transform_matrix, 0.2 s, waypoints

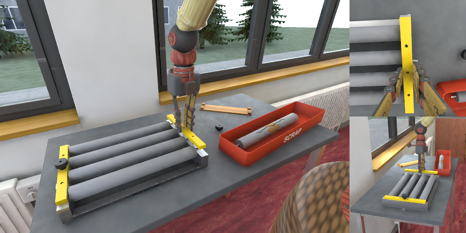R 543 -25 935, 1 0 -100, -25 -97 0, 21. Camera 141 354 1254, 68 -57 -46, -66 -75 -3
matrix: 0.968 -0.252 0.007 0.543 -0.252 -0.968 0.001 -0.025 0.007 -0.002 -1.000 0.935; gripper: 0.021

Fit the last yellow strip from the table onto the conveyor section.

matrix: 0.968 -0.253 0.008 0.544 -0.253 -0.968 0.001 -0.025 0.008 -0.003 -1.000 0.926; gripper: 0.012
